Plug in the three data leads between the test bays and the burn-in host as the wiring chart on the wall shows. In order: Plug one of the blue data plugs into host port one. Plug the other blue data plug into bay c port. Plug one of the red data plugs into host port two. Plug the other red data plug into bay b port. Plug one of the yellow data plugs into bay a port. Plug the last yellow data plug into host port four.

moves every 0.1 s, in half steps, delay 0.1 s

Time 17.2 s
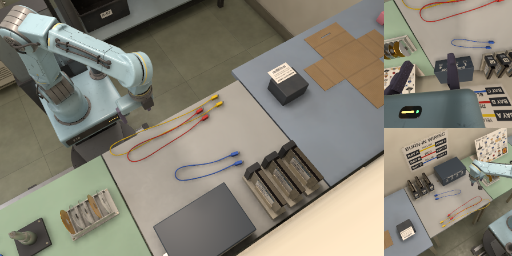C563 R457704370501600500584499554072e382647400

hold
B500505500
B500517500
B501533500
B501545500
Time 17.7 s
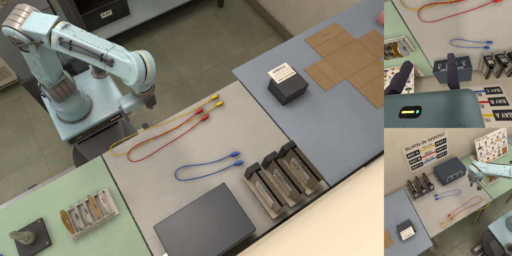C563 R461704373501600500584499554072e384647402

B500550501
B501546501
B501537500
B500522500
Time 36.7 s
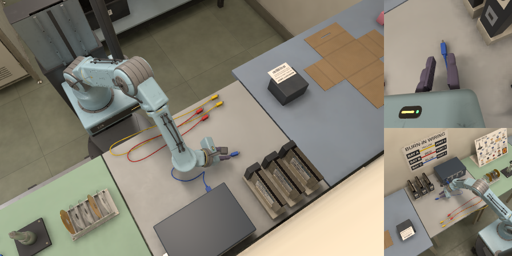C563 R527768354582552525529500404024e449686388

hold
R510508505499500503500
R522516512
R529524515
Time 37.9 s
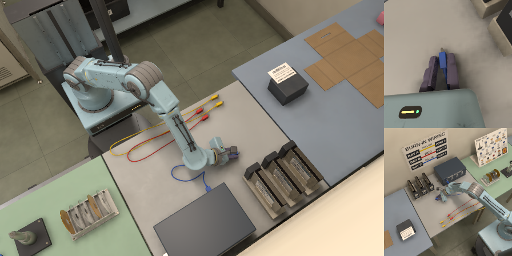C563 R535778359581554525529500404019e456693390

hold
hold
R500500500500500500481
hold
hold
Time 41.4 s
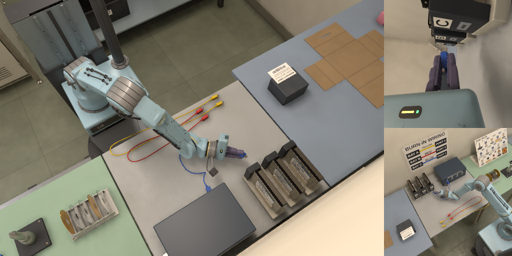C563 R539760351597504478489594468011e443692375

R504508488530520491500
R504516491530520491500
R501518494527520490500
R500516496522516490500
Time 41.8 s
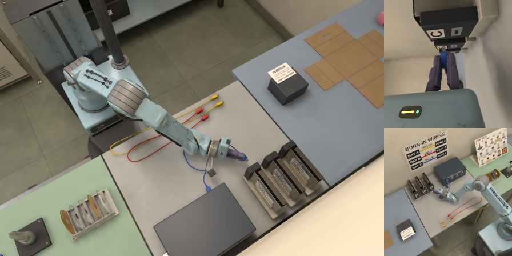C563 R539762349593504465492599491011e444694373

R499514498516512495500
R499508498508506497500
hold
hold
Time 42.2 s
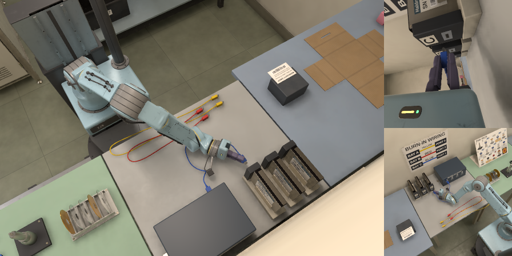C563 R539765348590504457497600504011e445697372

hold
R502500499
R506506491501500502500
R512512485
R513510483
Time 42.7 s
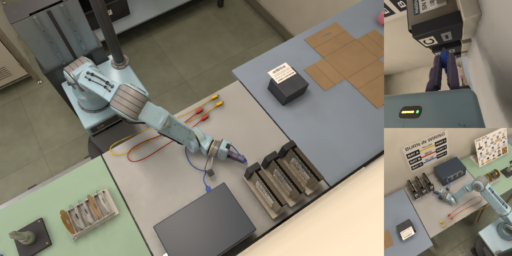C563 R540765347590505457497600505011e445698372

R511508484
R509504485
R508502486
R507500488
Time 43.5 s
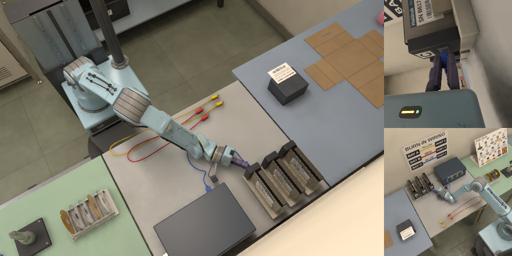C563 R543767342590505457497600505011e447701371

R509500485
R509500485
R508500483
R510500482
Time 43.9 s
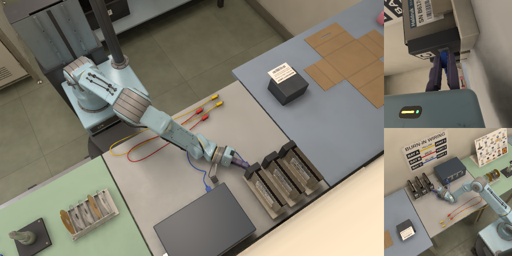C563 R543767342590505458497600505011e447701371

hold
hold
R508500486
hold
hold
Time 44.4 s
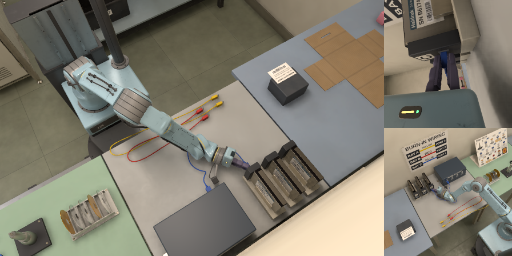C563 R543767341590505458497600505011e447702371

R501500497
R501500494500502500513
hold
hold
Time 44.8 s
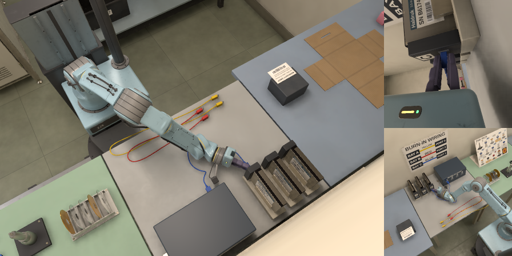C563 R543767341590505457497600505013e447702371

hold
R498498501
R489502505501506502500
R476504511502510503500
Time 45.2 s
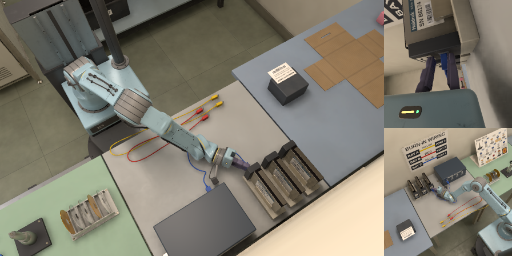C563 R543767340590505456497600505024e447702371

R470504517501510502500
R471496518498508501500
R480474517488498503500
R491454515476484503500
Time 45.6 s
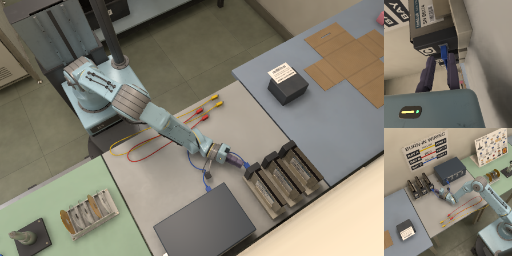C563 R537767344587506451495600504024e446698373

R492450514472478504500
R490456518473476506500
R488466522471476507500
R485480524471476507500
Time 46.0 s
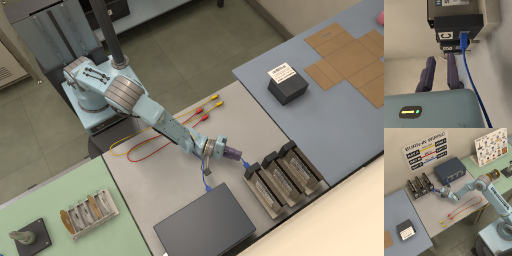C563 R535757348594501465493598482024e442690375

R482494528471476507500
R481502529472476504500
R478506533473476506500
R477506534473478506500
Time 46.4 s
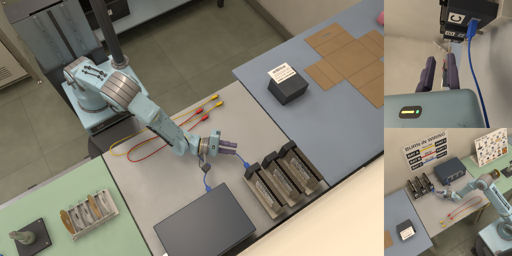C563 R531756354598499482494591460024e440687376

R475502539472476504500e491490501
R474504538471476507500e489488502
R471504537471476507500e493486507
R471506540473476506500
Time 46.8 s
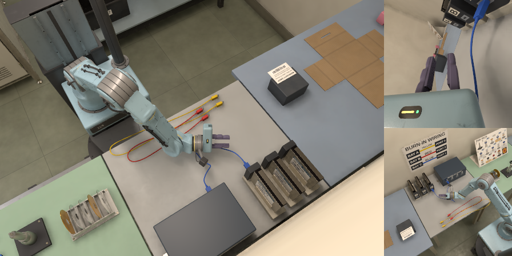C563 R525756362600502499498580440024e438685376

R471510540473476506500
R471510540470476505500
R471510540473476506500
R471512540473478506500
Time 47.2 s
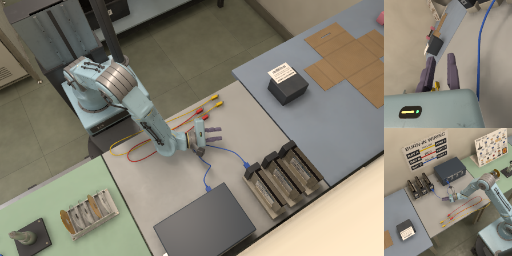C563 R519759371598507516508565424024e438682379

R471510540471478507500
R471508537473476506500
R471508537473476506500
R472510534473476506500
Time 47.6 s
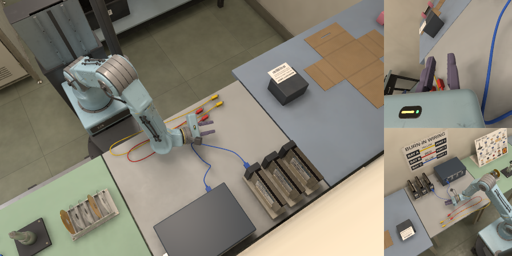C563 R512761380594516530519548414024e439678384

R473510536471476507500
R475510532471478507500
R476512529473478506500
R477514527471476507500
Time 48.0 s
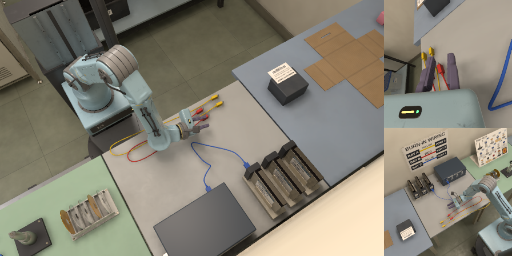C563 R507763388587528541533530410024e439675390

R479514523471476507500
R483516522471476507500
R485516517473476506500
R487514513473478506500
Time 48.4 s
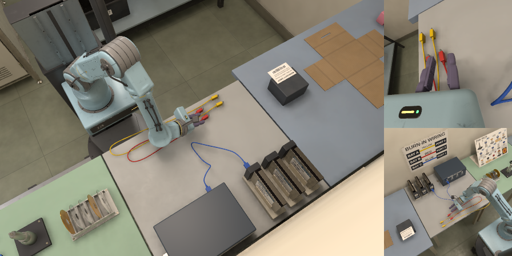C563 R502767392577542548548512413024e441672396

R491510508477482505500
R496506505483486504500
R498502501489492502500
hold
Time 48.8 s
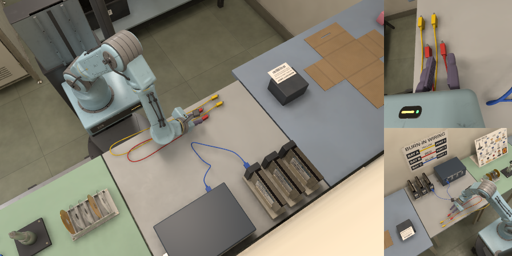C563 R501768394569552550558500419024e442671400

hold
hold
R506508510501502502500
R515516519501504502500
R521522522498504501500
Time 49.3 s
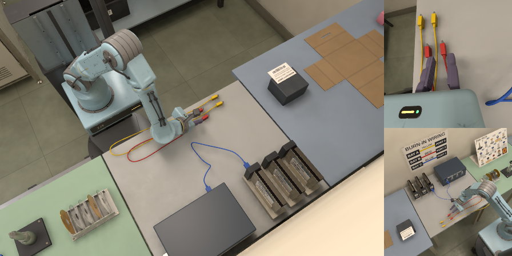C563 R501769395569552550558500419024e443671401

R521526522
R519528519
R517526513
R510518505
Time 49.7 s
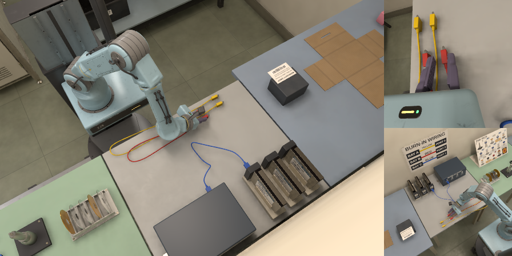C563 R506774400570553548557500418024e447674403

R505512504500502500495
R500504504
R499500506
hold
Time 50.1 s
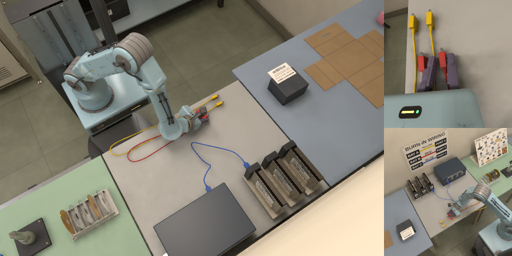C563 R507777401570553547556500417019e449676403

R498500501
R498500501500500500481
R500500500
hold
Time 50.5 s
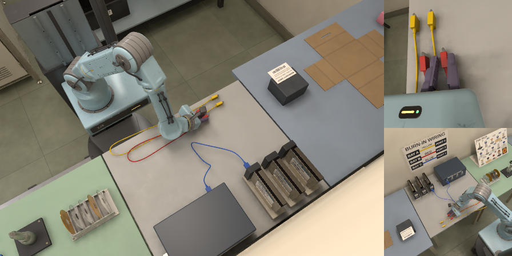C563 R507777401570553547556500417012e449676403

hold
hold
hold
R501490497509506499500e498498497
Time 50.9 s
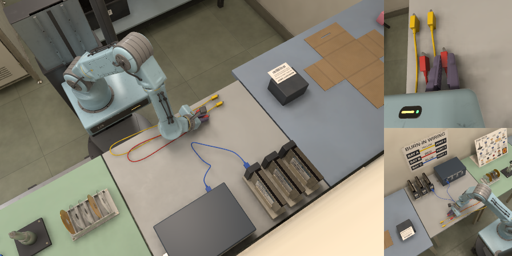C563 R507777401570553547556500417011e449676403

R500478493518512498500e488494489
R498466485524516497500e479490478
R497462476527520494500
R495466470529522493500
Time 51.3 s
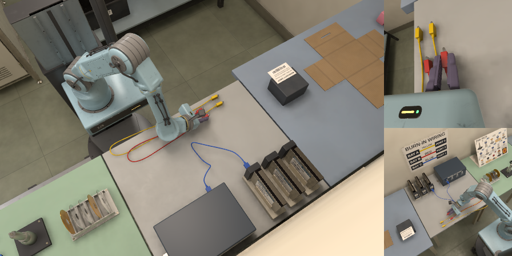C563 R507772399576545547548511413011e447675401

R495472465529522493500
R493478459530522495500
R492484453530522495500
R491490449529522493500
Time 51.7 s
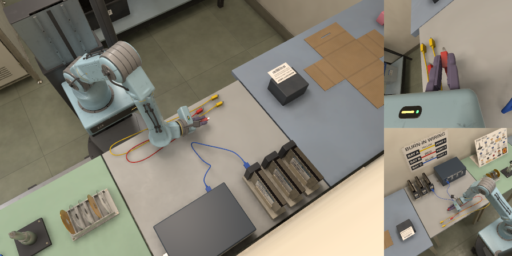C563 R505766390585532542533529410011e441674393

R490490447529522493500
R490490443529522493500
R487490439527522494500
R487490435530522495500
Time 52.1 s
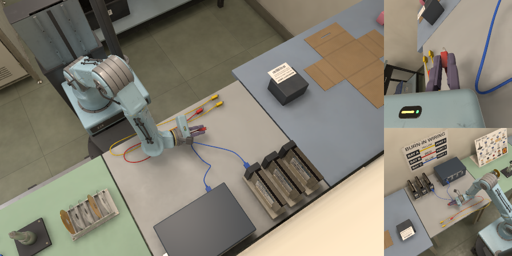C563 R503764378592519533521548414011e436677382

R486490433530522495500
R486490430529522493500
R486490430529522493500
R485490431528522496500
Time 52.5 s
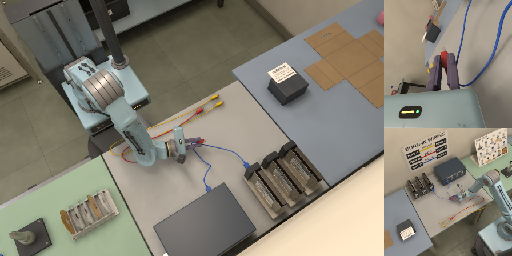C563 R500761363597509520509565425011e429680373

R485490431528522496500
R485488431530524495500
R485488431529524493500
R486488438527522494500
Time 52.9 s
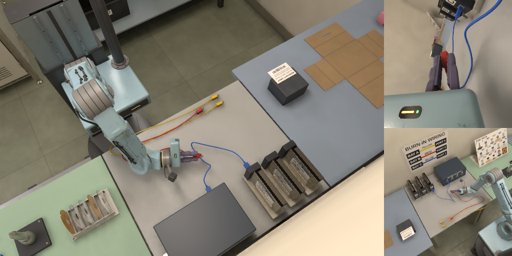C563 R496759348600503505501581441011e422682366

R485490436528522496500
R487490439530522495500
R487492442529522493500
R487498446527522494500
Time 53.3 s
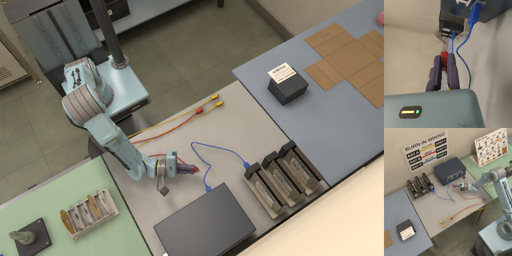C563 R493757335599499489496592461011e416683362

R488504451528522496500
R491512456530524495500
R491522460528524496500
R491528468528522496500
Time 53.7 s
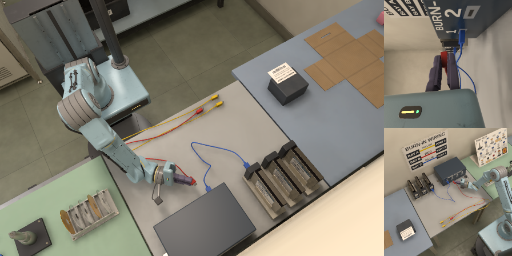C563 R491758324596500472495598483011e412685359

R493528474527520494500
R495526482523518495500
R498518489517514496500
R498508497509508499500
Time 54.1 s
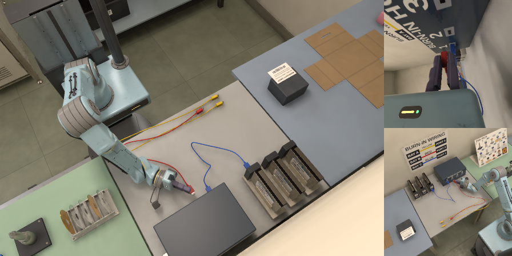C563 R490764319591503459498600502011e412689356

hold
hold
hold
R500500500
R503504493
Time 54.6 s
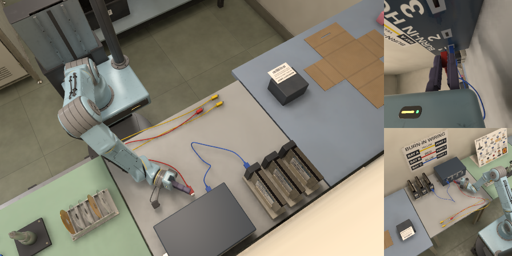C563 R489765319590504457498600505011e412689356

R511510484
R515512479501500502500
R513510480
R510506482
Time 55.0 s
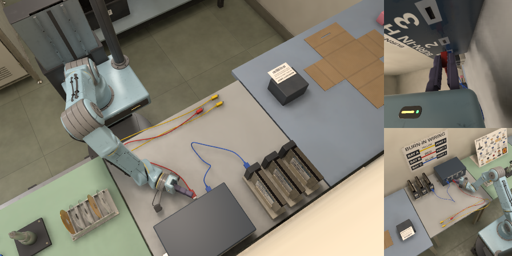C563 R492767315590505457497600505011e413691355

R509504485
R507502488
R507500488
R509500485
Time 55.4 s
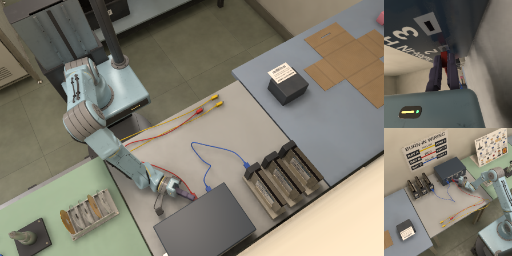C563 R493767313590505457497600505011e414693354

hold
R508500490
R510500489
R510500486
hold
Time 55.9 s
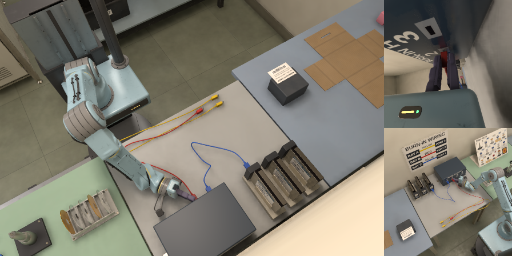C563 R493767312590505457497600505011e414694354

R510498486
R509498487
R509498487
hold
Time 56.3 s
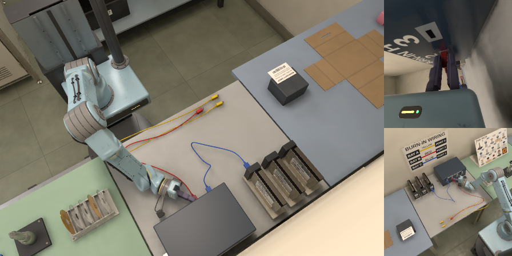C563 R494767311590505457497600505011e415694354

R510498486
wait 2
R502500499
R503500498500502500513
R503498498
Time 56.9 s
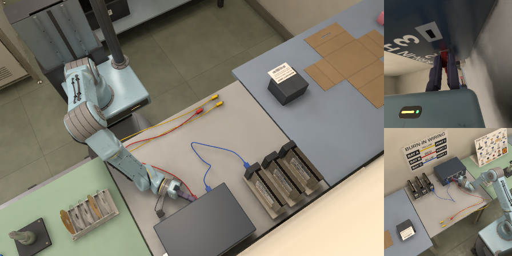C563 R494767311590505457497600505011e415694354

hold
hold
R498498501
R489502505500506500500
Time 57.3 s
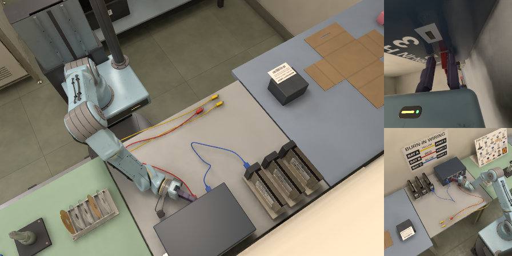C563 R494767311590505457497600505024e415694354

R476504511499510503500
R470504517499512503500
R470496519498508501500
R484476520489496502500
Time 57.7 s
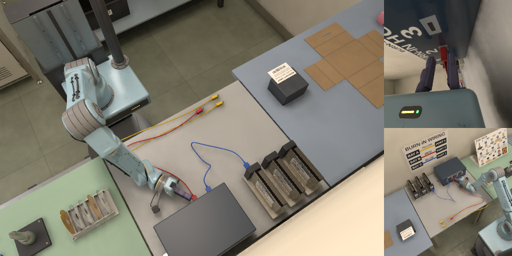C563 R489768313587506451496600505024e414692355

R497458518478484502500
R504454526472478504500
R505456530470476505500
R505466537471476507500
